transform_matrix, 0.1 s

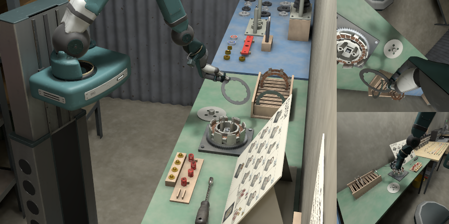R 377 414 184, 83 39 -41, -54 33 -78, 0, tips 15 42 124, 16 54 126, 6 45 63. Base. Camera 1182 -1097 1041, -50 71 -50, 83 56 -2
matrix: 0.171 -0.537 0.826 0.377 -0.860 0.329 0.391 0.414 -0.481 -0.777 -0.405 0.184; gripper: 0.000; thumb: 0.015 0.042 0.124; index: 0.016 0.054 0.126; middle: 0.006 0.045 0.063
base: 0.000 0.000 0.000

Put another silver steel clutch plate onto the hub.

matrix: 0.452 -0.420 0.787 0.374 -0.837 0.107 0.537 0.371 -0.310 -0.901 -0.303 0.165; thumb: 0.016 0.055 0.119; index: 0.018 0.040 0.121
